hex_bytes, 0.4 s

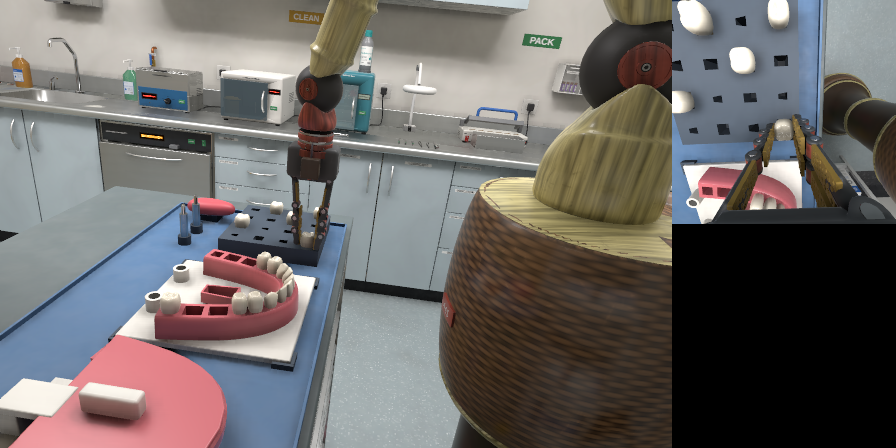R -22 343 766, 0 100 0, 99 0 -11, 28. Base. Camera 404, 4 38 92, 100 -10 0

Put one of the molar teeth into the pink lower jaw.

7EF801653801800862FFC800800800
